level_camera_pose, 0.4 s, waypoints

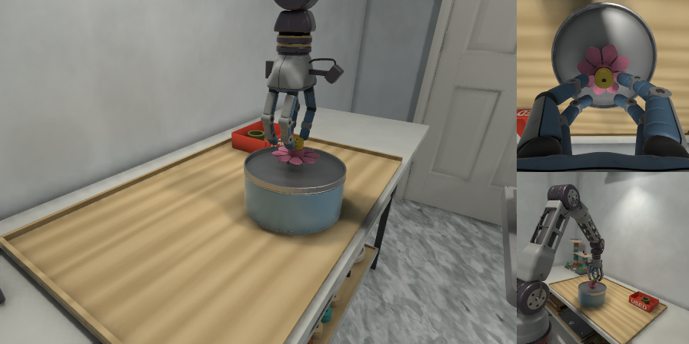R 62 198 565, 1 100 0, -56 1 -83, 39, tips 18 -27 147, 18 28 146, -18 25 146, -18 -25 146. Base. Camera 362, 1 44 90, 100 -1 0
R516549391501600500444501417039t500500500i500500500m500500500r500500500 B500500500

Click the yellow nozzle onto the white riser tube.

R519533389501600500444501417050t500492500i500506500m500509500r500490500
